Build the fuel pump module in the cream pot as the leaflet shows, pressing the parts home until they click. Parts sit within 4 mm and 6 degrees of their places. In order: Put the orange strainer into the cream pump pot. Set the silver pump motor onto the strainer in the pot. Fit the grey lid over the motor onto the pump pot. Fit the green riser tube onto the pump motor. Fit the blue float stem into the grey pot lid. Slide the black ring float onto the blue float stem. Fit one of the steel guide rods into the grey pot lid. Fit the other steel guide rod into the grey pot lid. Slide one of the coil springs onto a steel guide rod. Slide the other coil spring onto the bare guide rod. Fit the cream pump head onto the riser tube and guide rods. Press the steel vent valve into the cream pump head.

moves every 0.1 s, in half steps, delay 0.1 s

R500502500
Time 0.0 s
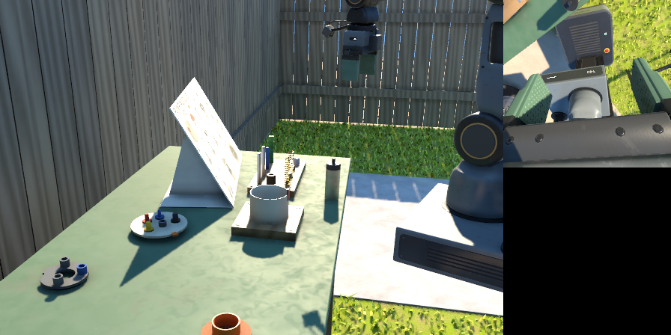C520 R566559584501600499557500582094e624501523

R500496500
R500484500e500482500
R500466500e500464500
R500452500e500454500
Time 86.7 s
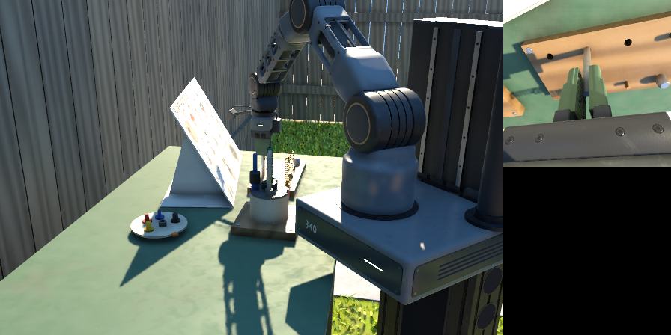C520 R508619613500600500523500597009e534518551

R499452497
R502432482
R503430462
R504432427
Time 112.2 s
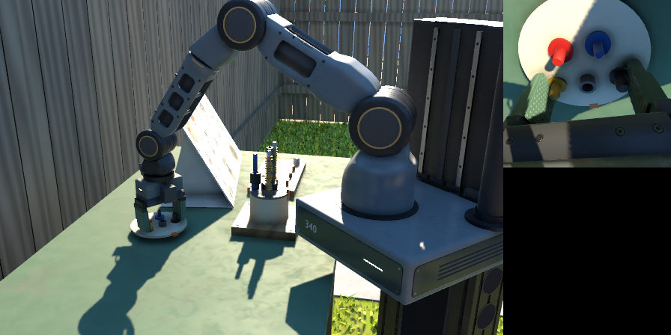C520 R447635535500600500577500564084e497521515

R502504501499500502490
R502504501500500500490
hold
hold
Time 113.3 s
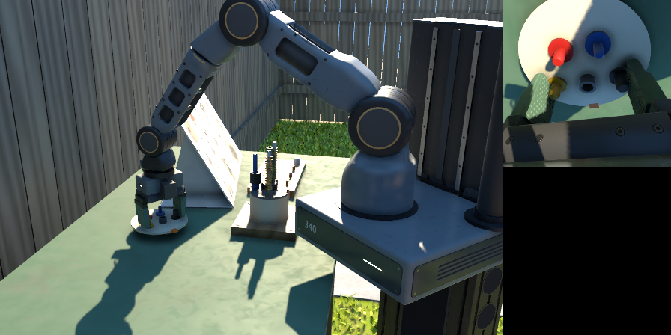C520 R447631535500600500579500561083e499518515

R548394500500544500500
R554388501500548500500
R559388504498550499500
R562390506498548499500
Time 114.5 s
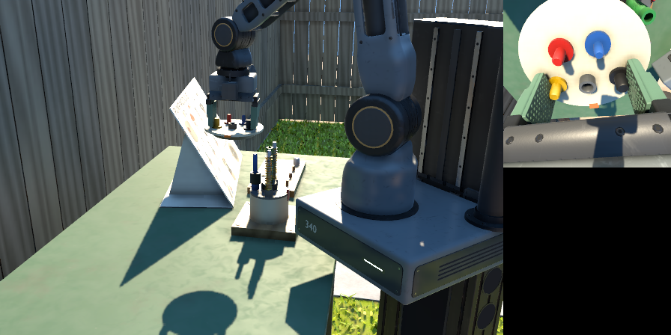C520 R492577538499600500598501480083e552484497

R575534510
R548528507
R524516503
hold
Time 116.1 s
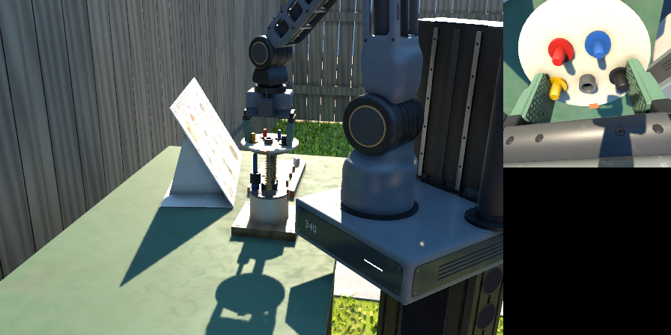C520 R509587540500600500597500476083e556484495

R500514500
R500518500
R500522500
R500528500
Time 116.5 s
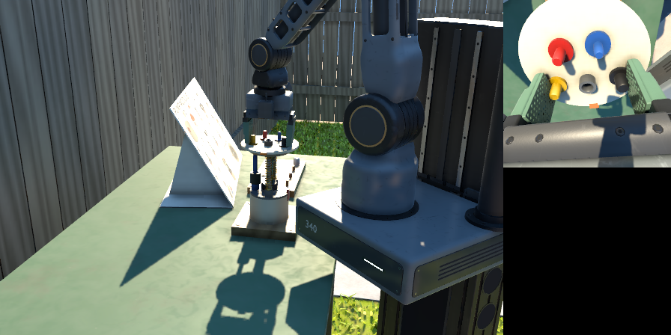C520 R509588540500600501597500476083e555484495

R502530501
hold
R500528500
hold
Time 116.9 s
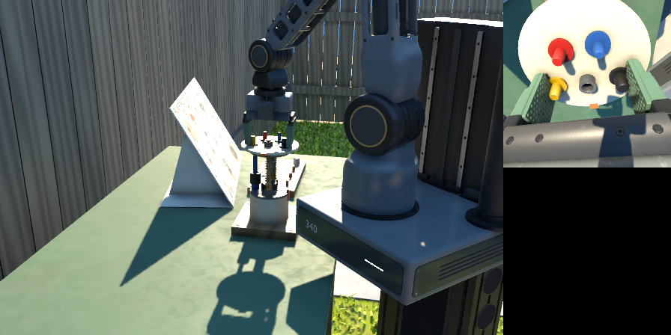C520 R509589540500600501597500476083e555484496

hold
R501516503
R502506501499500502511
R500504500
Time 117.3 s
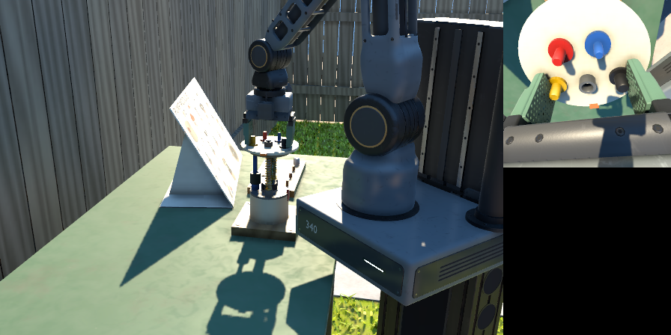C520 R509589540500600501597500476083e555484496

R500504500
R500504500
hold
hold
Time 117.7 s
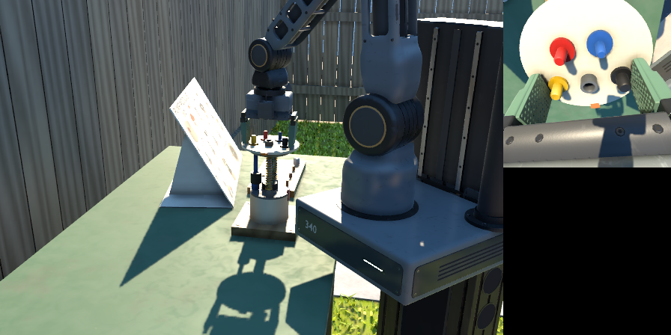C520 R509588540500600500597500476094e556484495

R500502500
R502484501
R502462504
R505446515
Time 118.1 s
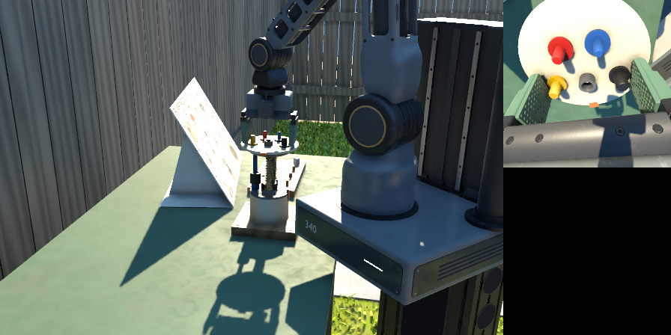C520 R509587540500600500597500476094e556484494

R507446533500496500460
R516458567500494500460
R525474599500492500460
R532500618498492499500
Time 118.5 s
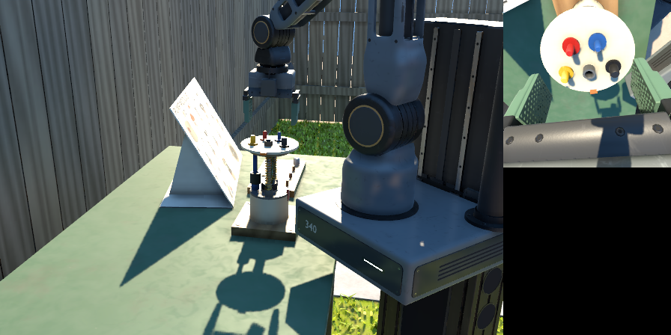C520 R511576547499600500598501478094e559484492

R533526623498490499460
R534550619501490498461
R532566613503490499500
R531578608503488499500
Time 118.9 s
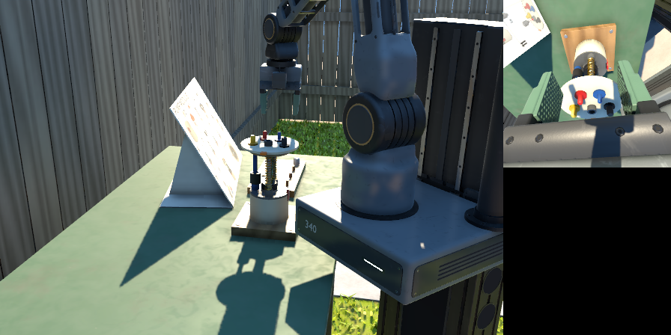C520 R517579571499600499599501485061e551486507

R529584604501488498500
R527586603501488498500
R527586603500488500500
R527586603502486501500
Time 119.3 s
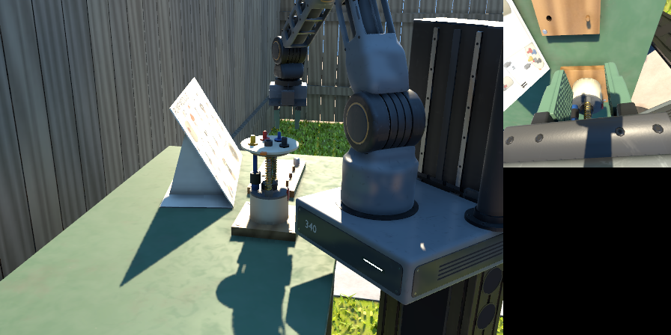C520 R523595592500600499600500493040e546495529

R527584603503484499500
R529580604503484499500
R528576605501484498500
R526570604500484500500
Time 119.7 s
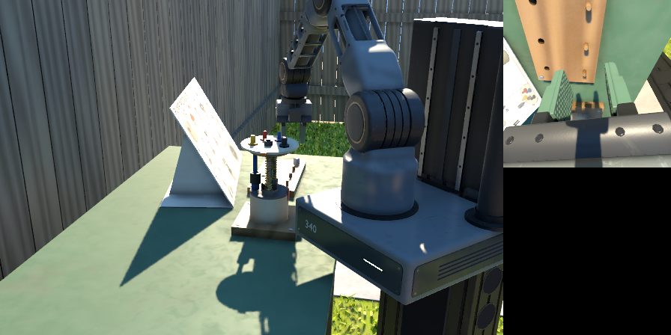C520 R529611613499600499600501503040e545510548

R523562595502484501500
R519546574503486499500
R511532550503490499500
R504516527
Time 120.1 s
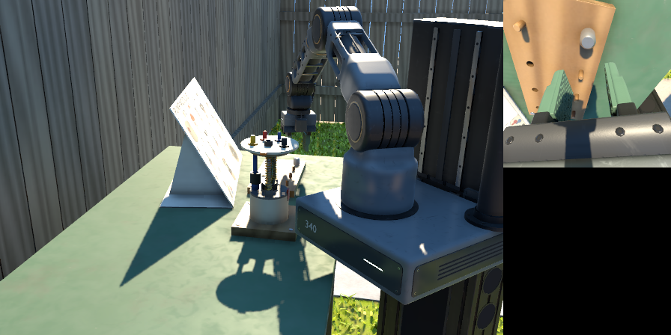C520 R534623632499600498599501514040e547529562

R501508510
hold
hold
R496524507
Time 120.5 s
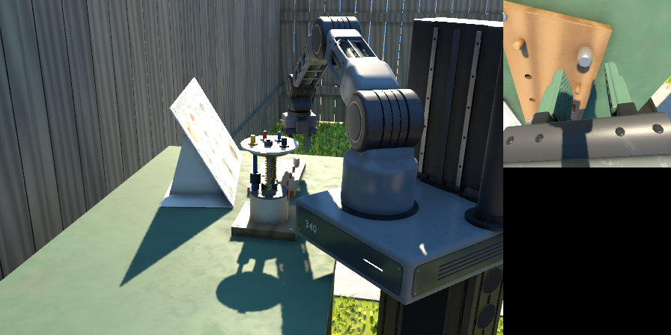C520 R535624636499600499599501516040e547533563

R495546511
R495558508
R498548503
R500530500
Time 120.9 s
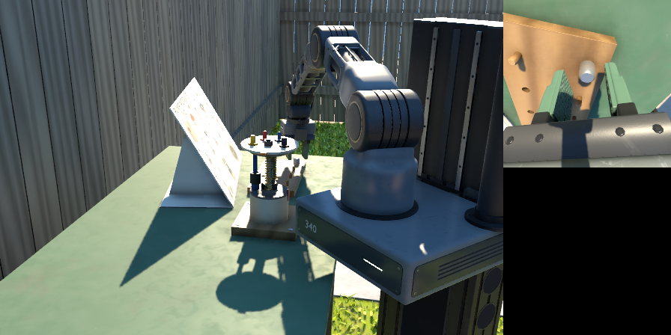C520 R534632637499600499599501516040e546539565

hold
hold
R500502500500500500460
hold
hold
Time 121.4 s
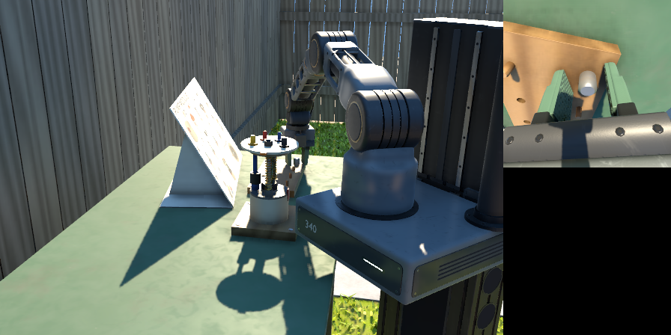C520 R534635637499600499599501516040e546541566

hold
hold
hold
hold
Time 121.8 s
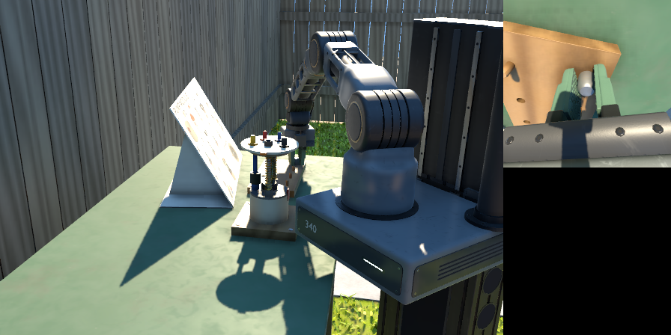C520 R534635637499600499599501516018e546542566

hold
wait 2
R499478502
R499454497500498500500
R494430480500492500500
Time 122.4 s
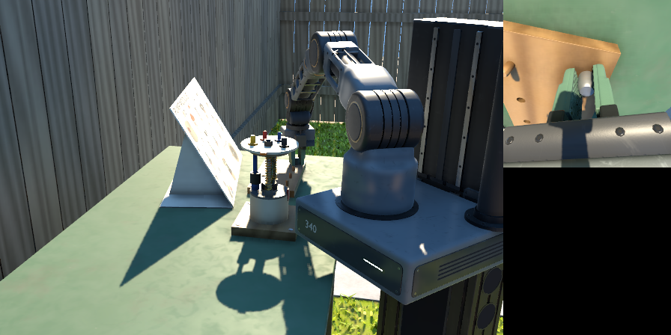C520 R534634637500600499599501516017e546541566

R489420458498486499500
R482418432499478497500
R477422409501470498500
R471428396500464500500
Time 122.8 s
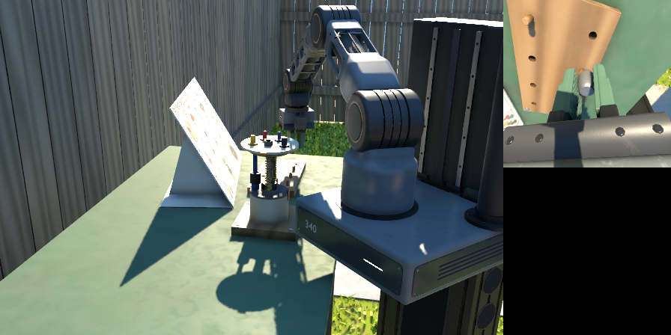C520 R532618629500600500597500525017e546524559

R472430392498460499500
R472432392498458499500
R472432395498456499500
R472430395498454499500
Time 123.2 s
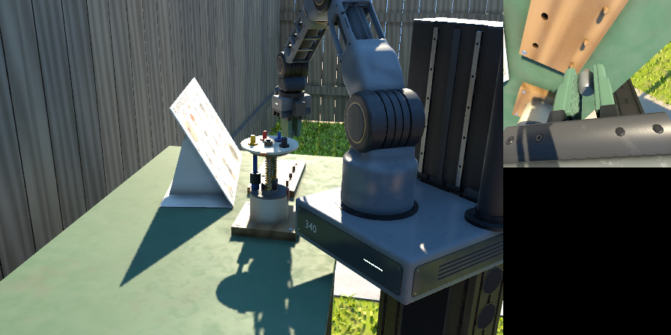C520 R526603608501600501586499551017e545504541

R472428395497454501500
R472428395499454502500
R472430395498454499500
R470434391498454499500
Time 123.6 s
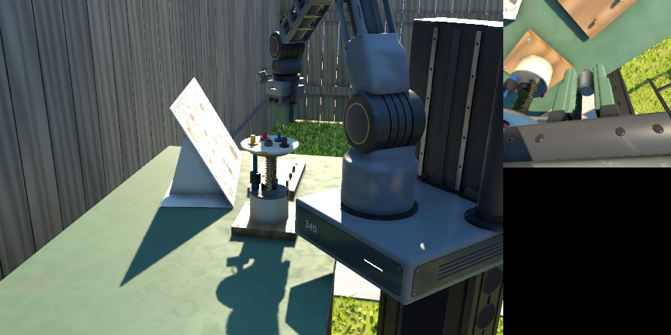C520 R521588586500600501566500575017e547491521

R469442388498456499500
R469460381498460499500
R469480378497464501500
R470508386497470501500
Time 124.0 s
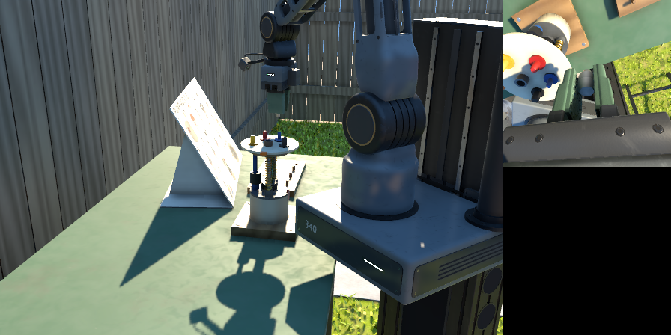C520 R515576563501600501540499592017e554485500

R475526398499478502500
R480532423500488500500
R486528451498494499500
R493518477
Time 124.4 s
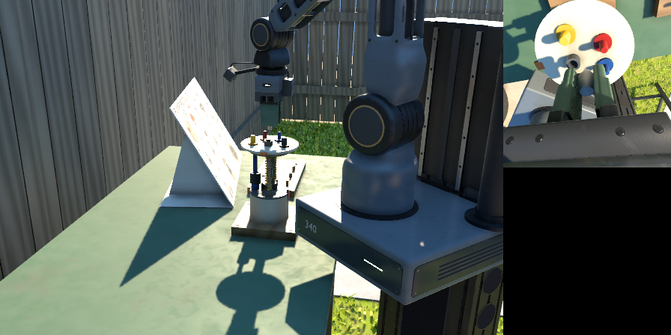C520 R510579542500600501525499597017e560484491

R497508493
R498502499499500502500
hold
hold
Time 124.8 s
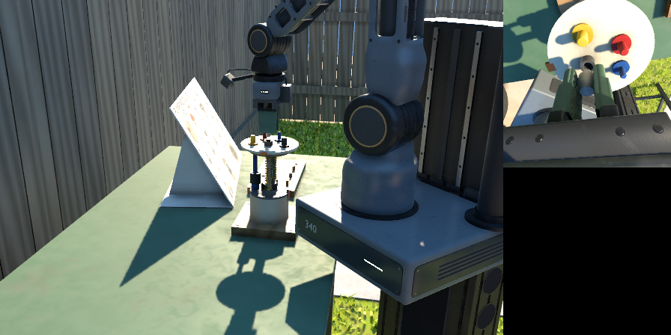C520 R509581539501600500524500597017e560484491

hold
R503506502
R503510502
R503514502
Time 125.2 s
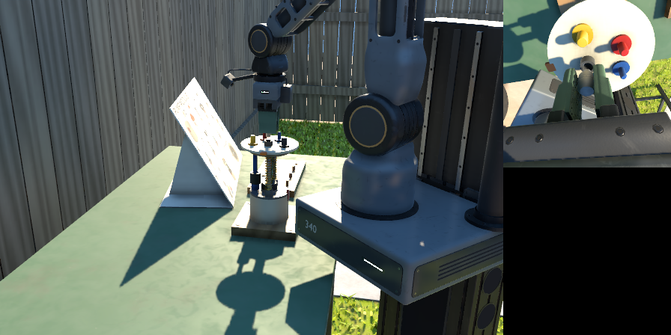C520 R509581539500600500524500597017e560484491

R501514503
R499512502
R499512502
R500514500
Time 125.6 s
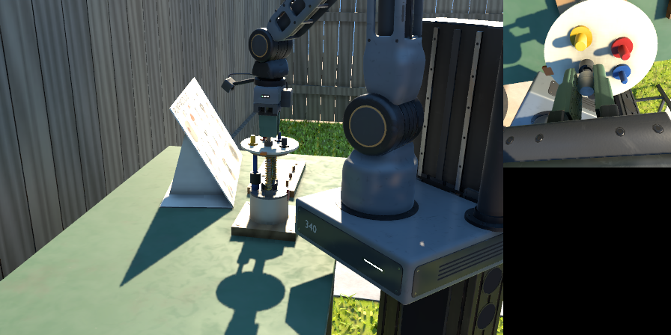C520 R509583539500600500524500597017e559484492

R502516501
R502516501
R500518500
R500520500
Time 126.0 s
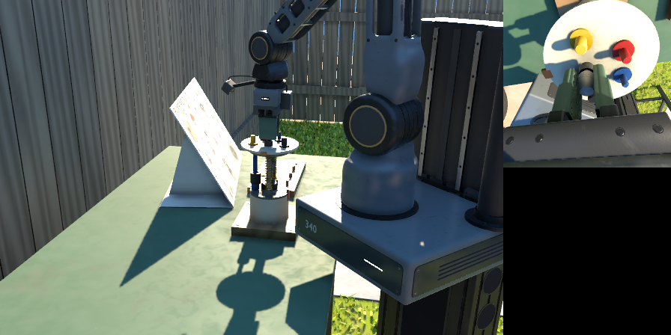C520 R509584539500600500524500597017e558484493

R502524501
R502528501
R502526501
R502524501
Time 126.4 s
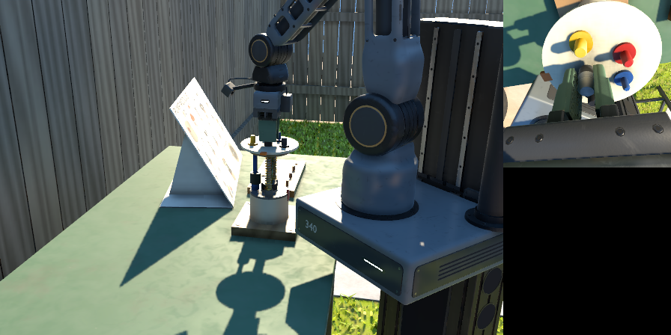C520 R509586539500600500524500597017e557484494

hold
hold
R502512501
R502504501499500497511
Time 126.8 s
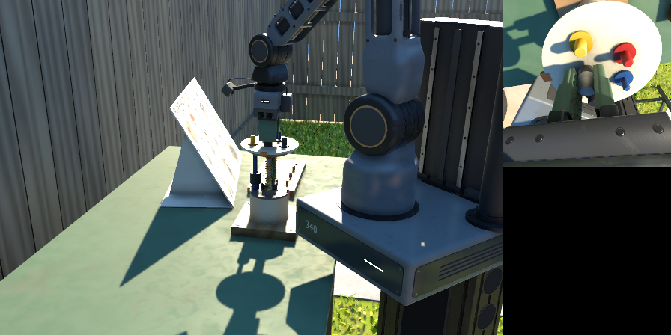C520 R509586539500600500524500597017e557484494

R502502501
hold
R500502500500500500500
R499500502
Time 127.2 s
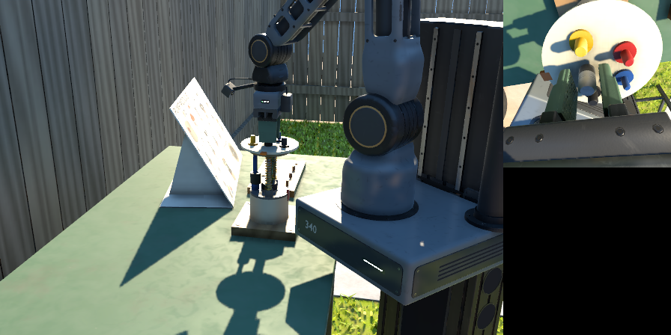C520 R509586539501600500524500597028e557484493

R502482501
R502462501
R500440500
R499430502500500500532
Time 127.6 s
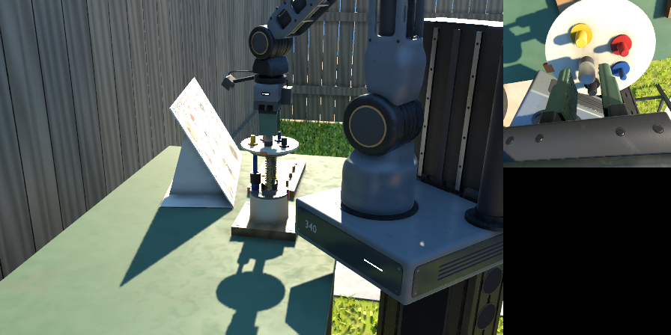C520 R509580539500600500523500597028e560484491

R500438500
R502456501
R499478502
hold
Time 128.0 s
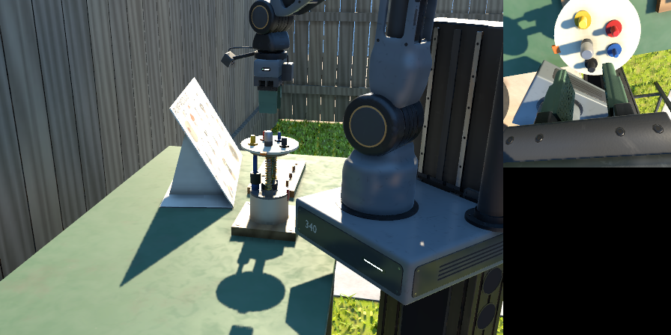C520 R509568539500600500523500597040e565484486

hold
hold
hold
hold
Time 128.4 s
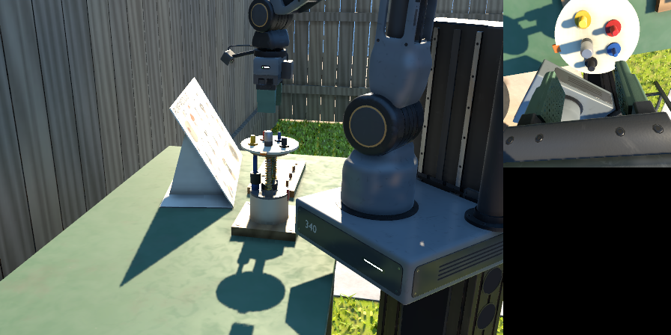C520 R509568539500600500523500597060e565484486

hold
hold
hold
hold
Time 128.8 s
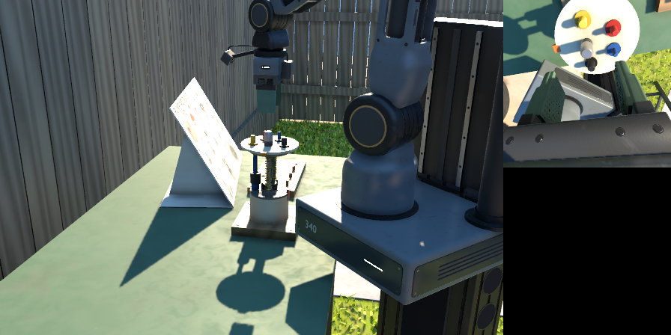C520 R509568539500600500523500597060e565484486

hold
hold
hold
hold
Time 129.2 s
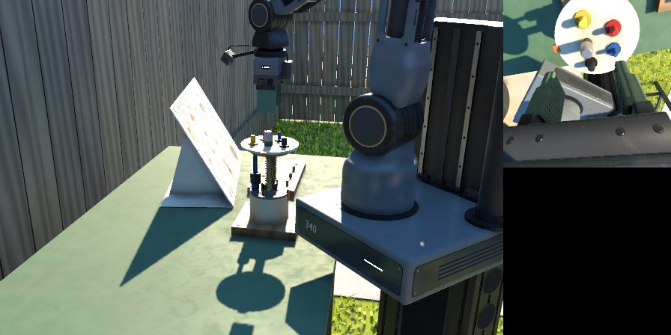C520 R509568539500600500523500597060e565484486

done
